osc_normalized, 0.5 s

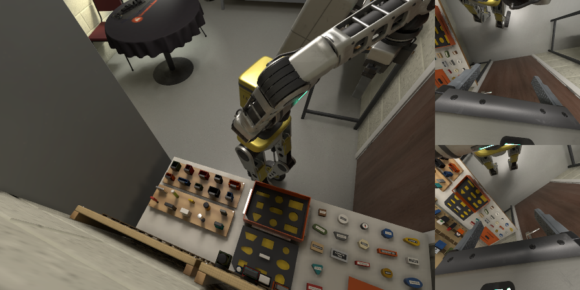R 278 6 526, 0 0 -100, 0 100 0, 110. L 241 242 499, 0 0 -100, 0 100 0, 110. Base. Camera 345 -557 969, -45 30 -84, 71 70 -13

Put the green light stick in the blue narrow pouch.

[-0.002, -0.002, -0.001, 0.000, 0.000, 0.000, -1.00, 0.001, -0.005, -0.001, 0.000, 0.000, 0.000, -1.00, 0.023, -0.001, -0.338]
